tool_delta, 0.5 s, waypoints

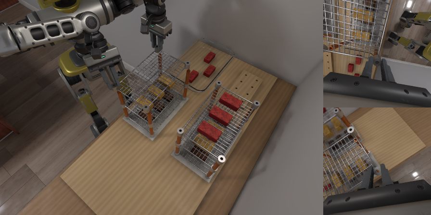R -178 545 437, 25 87 -43, -86 -1 -50, 20. L -26 546 636, 0 100 0, -78 0 63, 21. Base. Camera 828, -1 85 53, 100 1 0

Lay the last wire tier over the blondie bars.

R493489505500500499480 L489500509500500500479 B500500500
